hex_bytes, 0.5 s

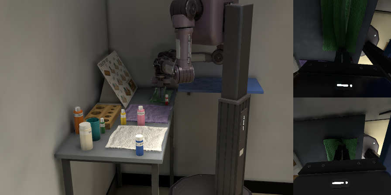R 104 653 2134, 1 100 5, 99 0 -15, 4. L 72 653 1930, 0 100 0, 99 0 -14, 4. Base. Camera 688, -1 32 95, 100 2 0

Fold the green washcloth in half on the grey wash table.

802801811800800800B9C7F680D812800800800B9A800800800
